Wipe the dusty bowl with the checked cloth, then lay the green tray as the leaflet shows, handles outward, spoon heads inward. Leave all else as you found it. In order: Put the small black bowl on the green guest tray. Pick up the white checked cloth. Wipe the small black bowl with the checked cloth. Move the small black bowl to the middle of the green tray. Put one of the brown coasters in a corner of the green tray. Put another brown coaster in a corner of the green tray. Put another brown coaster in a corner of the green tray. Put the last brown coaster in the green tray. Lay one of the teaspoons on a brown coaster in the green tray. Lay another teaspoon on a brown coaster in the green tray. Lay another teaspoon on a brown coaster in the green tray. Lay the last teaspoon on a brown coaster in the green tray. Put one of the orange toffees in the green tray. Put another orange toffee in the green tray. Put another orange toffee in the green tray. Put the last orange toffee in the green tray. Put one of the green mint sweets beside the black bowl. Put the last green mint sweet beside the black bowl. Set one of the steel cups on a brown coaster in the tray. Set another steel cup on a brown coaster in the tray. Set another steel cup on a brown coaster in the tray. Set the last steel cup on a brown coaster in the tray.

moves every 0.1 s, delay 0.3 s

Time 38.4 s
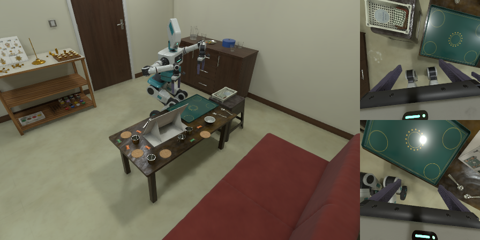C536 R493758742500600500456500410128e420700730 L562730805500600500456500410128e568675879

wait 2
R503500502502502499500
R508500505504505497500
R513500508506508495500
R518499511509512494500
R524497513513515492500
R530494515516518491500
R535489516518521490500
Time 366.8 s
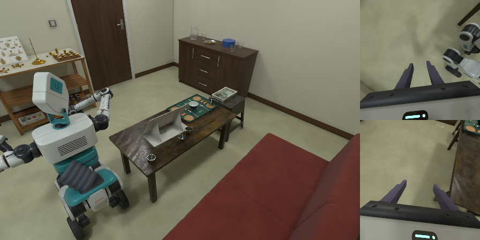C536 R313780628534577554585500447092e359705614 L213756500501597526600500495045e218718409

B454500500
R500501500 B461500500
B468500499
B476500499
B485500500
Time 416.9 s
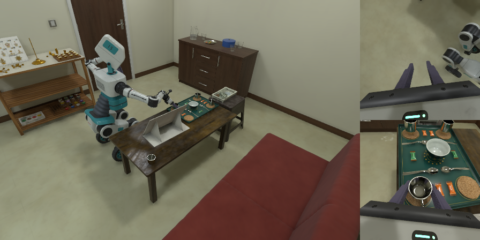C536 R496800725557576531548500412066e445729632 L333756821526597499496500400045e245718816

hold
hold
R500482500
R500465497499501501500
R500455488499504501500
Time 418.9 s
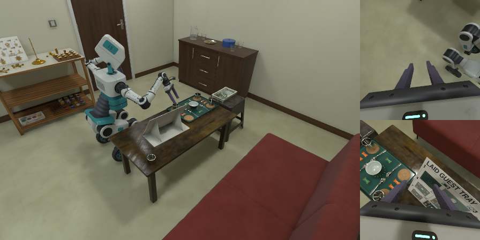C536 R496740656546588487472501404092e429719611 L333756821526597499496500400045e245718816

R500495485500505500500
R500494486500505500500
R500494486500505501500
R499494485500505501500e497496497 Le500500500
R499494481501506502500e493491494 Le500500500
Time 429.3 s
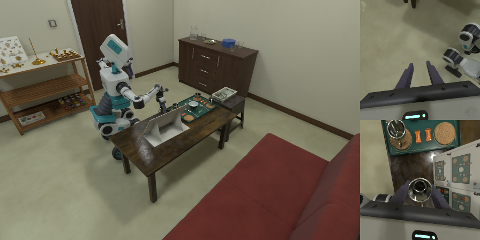C536 R464780675515599508547500412066e421714602 L360756825526597495480500402045e273718835

B509500501
B522500501
B530500501
B527500501
B513500501
hold
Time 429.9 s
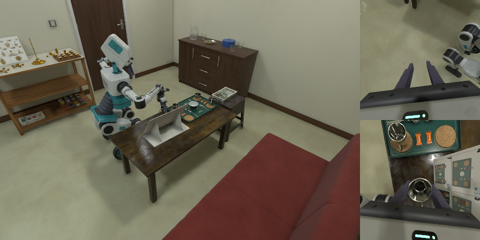C536 R469780679515598508547500412066e427714607 L365756828526597495480500402045e279719839

hold
hold
hold
hold
hold
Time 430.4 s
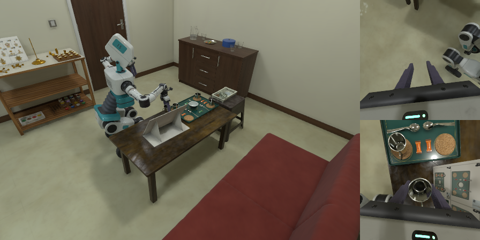C536 R473780682515599508547500412066e430714609 L369756831526597495480500402045e281718840

R516480501
R533461502
R542460503
R547469503
R552482504e531521536
R555496504e525506532
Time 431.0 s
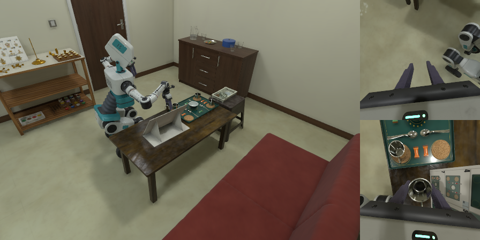C536 R483770682515599508548500412066e439725615 L369756831526597495480500402045e281718840

R555510504e519503527
R552523503e515505524
R546532503500500498500
R539537502
R530536501
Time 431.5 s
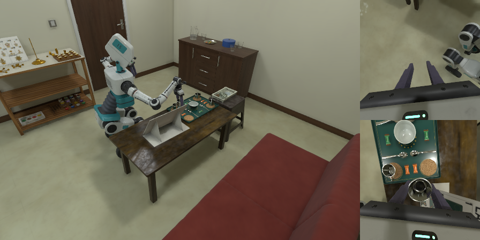C536 R511767683514599508548501412066e453732633 L369756831526597495480500402045e281719840

R521530501
R514521501
R508513501
R504506500
hold
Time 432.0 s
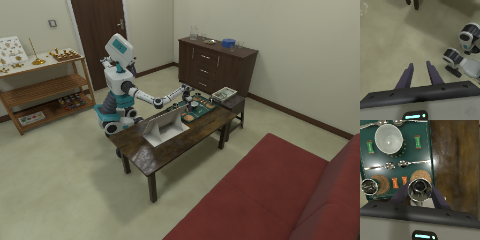C536 R528785684515599508548500412066e456737641 L369756831526597495480500402045e281719840

hold
hold
R501517500
R502535500
R502536500
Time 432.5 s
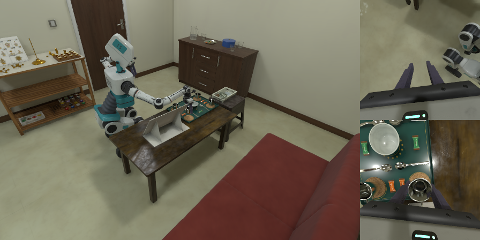C536 R529787684515598508548500412066e456738641 L369756831526597495480500402045e282719840

R501526500
R500514500
R500504500500500500514
hold
hold
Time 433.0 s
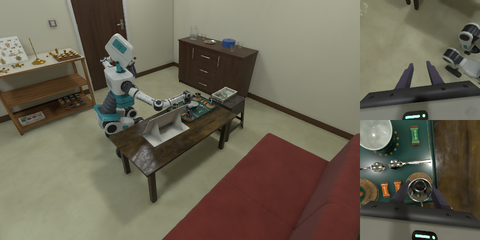C536 R530802684515599508548500412066e455743641 L369756831526597495480500402045e282719840

hold
hold
hold
hold
hold
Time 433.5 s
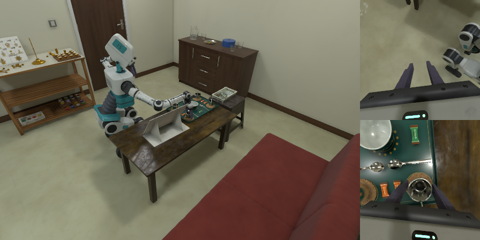C536 R530801684515599508548500412080e455743641 L369756831526597495480500402045e282719840

R500484500
R500466500
R499454500
R496451500
R489449499
R480451498500500500540e498483489
R469461497500500500540
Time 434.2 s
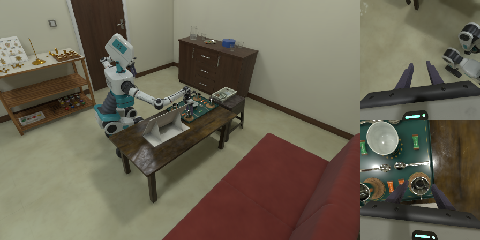C536 R529783684515598508548500412080e457737642 L369756831526597495480500402045e282719841

R461474496500500501540
R461488496500500501540
R466498497500500501540
R476505498
R485507499
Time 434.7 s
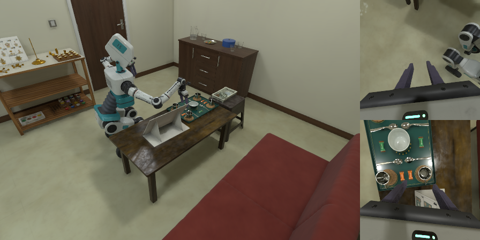C536 R512765683516598508547499412110e452731631 L369756831526597495480500402045e281718840

R492505500
hold
hold
hold
hold
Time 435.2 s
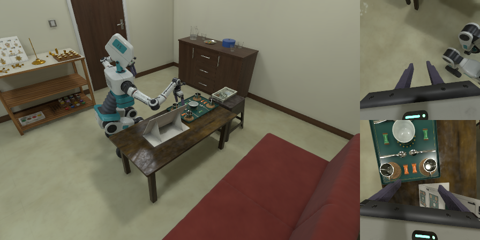C536 R505767682516598508547500412128e448731626 L369756831526597495480500402045e281718840

hold
hold
hold
hold
hold
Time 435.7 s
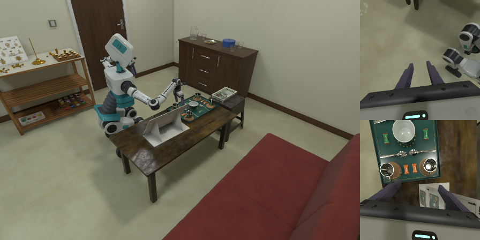C536 R505767682515599508548500412128e448731626 L369756831526597495480500402045e281718840

hold
hold
hold
hold
hold
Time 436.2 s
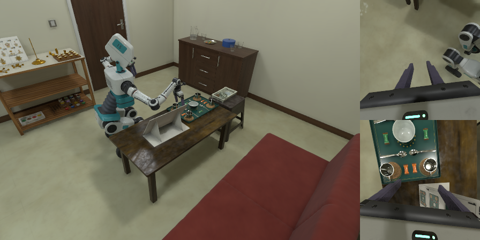C536 R505767682515599508548500412128e448731626 L369756831526597495480500402045e281718840

done
